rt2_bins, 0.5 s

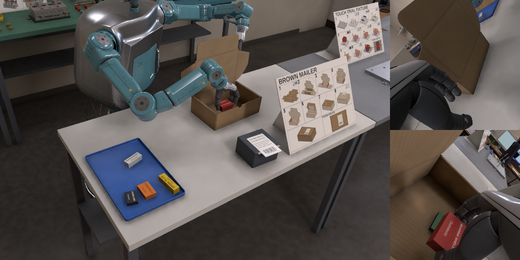R 565 -50 85, 0 0 -100, 47 88 0, 55, tips 15 12 124, 21 81 126, 4 81 125. L 480 298 149, 6 -16 -99, -33 93 -17, 36, tips 15 -21 125, 21 -72 126, 4 -72 125. Base. Camera 946 -1275 905, -31 74 -60, 90 42 6

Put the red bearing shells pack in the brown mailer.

0 128 128 80 128 128 128 149 128 126 128 128 129 128 128 129 128 128 128 128 128 128 128 159 128 128 128 128 128 128 128 128 128 128 128 128
